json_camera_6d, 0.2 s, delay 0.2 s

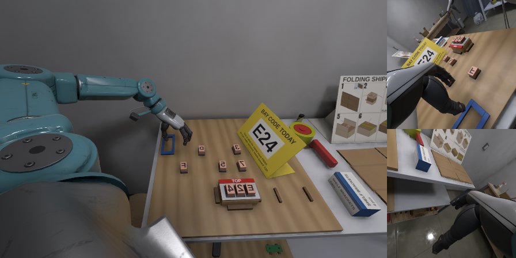R 535 385 274, 0 76 65, 76 -42 49, 96, tips 15 -12 123, 21 106 124, 4 106 125. L -70 43 653, 1 77 64, -97 -15 19, 63, tips 15 -8 125, 21 -86 126, 4 -86 125. Base. Head 49 41. Camera 553, 0 -76 -65
{"right": {"position": [0.535, 0.385, 0.274], "rotation": [-0.650, -0.495, 0.576, 0.760, -0.424, 0.493], "gripper": 0.096, "thumb": [0.015, -0.012, 0.123], "index": [0.021, 0.106, 0.124], "middle": [0.004, 0.106, 0.125]}, "left": {"position": [-0.070, 0.043, 0.653], "rotation": [-0.245, 0.626, -0.740, -0.969, -0.150, 0.194], "gripper": 0.063, "thumb": [0.015, -0.008, 0.125], "index": [0.021, -0.086, 0.126], "middle": [0.004, -0.086, 0.125]}, "base": [0.000, 0.000, 0.000], "head": [0.863, 0.710]}

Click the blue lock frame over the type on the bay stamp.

{"right": {"position": [0.535, 0.385, 0.274], "rotation": [-0.650, -0.495, 0.577, 0.760, -0.423, 0.493], "gripper": 0.096, "thumb": [0.015, -0.012, 0.123], "index": [0.021, 0.106, 0.124], "middle": [0.004, 0.106, 0.125]}, "left": {"position": [-0.115, 0.040, 0.712], "rotation": [0.058, 0.648, -0.759, -0.998, 0.041, -0.042], "gripper": 0.063, "thumb": [0.015, -0.008, 0.124], "index": [0.021, -0.086, 0.126], "middle": [0.004, -0.086, 0.125]}, "base": [0.000, 0.000, 0.000], "head": [0.862, 0.710]}
